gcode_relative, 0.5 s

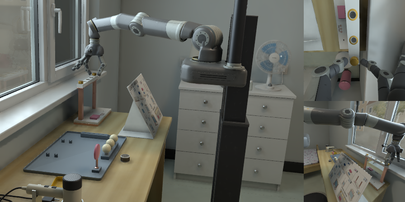R 723 -408 259, 0 0 -100, 100 -9 0, 36, tips 0 -31 176, 30 125 157, 0 28 178, -30 125 157. Base. Camera 86 1724 653, 12 -96 -25, -99 -14 5

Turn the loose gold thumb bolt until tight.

G91 G1 X-0.1 Y0.8 Z0.1 A0.0 B0.0 C-0.4 S20.2
M100 (thumb) 0.0 6.7 0.7
M100 (middle) 0.0 -9.1 0.1
